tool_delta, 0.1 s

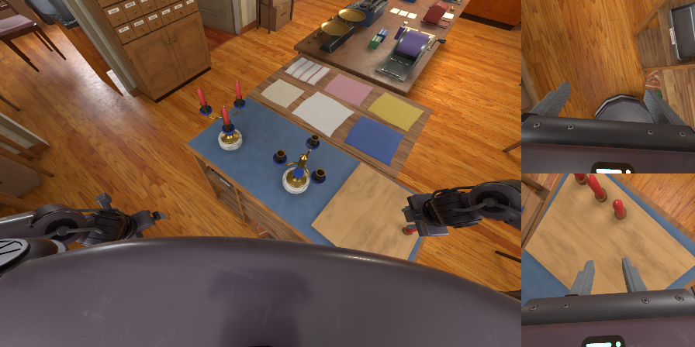R 478 596 166, 24 96 17, 6 16 -99, 41. L -378 613 146, -16 95 26, 86 1 51, 110. Base. Camera 1537, 0 87 49, 100 0 0

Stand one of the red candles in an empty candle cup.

R542522519502507472500 L500500500 B500500500
